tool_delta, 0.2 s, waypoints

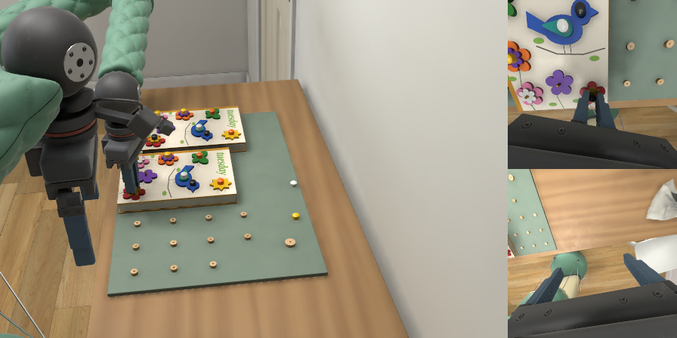R -200 433 536, 0 100 0, 18 0 -98, 110. L -263 714 1002, 0 100 -1, -16 -1 -99, 13. Camera 775, -1 56 83, 100 1 0

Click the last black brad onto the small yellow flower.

R500500500 L499500509500500500487
